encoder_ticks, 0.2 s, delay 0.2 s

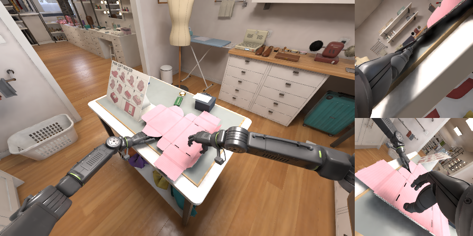R joints 66 55 -86 121 52 -37 23, 471 -84 911, 14 15 -98, 59 78 21, 44, tips 13 11 104, 20 68 105, 6 68 105, -9 34 55, -18 33 50. L joints 31 35 -42 67 112 -35 -77, 594 171 776, 29 -37 -88, -55 69 -47, 24, tips 46 -87 62, 22 -121 81, 4 -127 88, -15 -121 82, -34 -104 70. Torso joints 726. Base. Head 0 43. Camera 137 0 1402, 73 0 -68, 0 -100 0
2800,2677,1071,3419,2640,1630,2305,44,13,11,104,20,68,105,6,68,105,-9,34,55,-18,33,50,2405,2447,1566,2806,3323,1649,1175,24,46,-87,62,22,-121,81,4,-127,88,-15,-121,82,-34,-104,70,726,0,0,2048,2048,2532

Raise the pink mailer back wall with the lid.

2744,2424,1035,3432,2320,1296,2497,44,13,11,104,20,68,105,6,68,105,-9,34,55,-17,33,50,2404,2448,1566,2809,3323,1650,1176,23,46,-87,62,22,-120,81,4,-129,86,-15,-122,81,-34,-104,71,726,0,0,2048,2048,2532
